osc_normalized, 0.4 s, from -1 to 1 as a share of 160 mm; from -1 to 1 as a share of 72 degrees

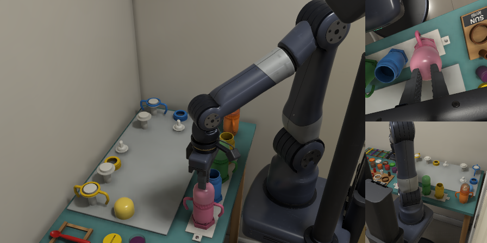R 260 218 165, 0 0 -100, -8 100 0, 18. Base. Camera -20 899 883, 37 -73 -58, -90 -44 -1

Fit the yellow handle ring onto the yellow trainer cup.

[0.348, 0.091, 0.088, -0.001, -0.002, 0.010, -0.12, 0.000, 0.000, 0.000]
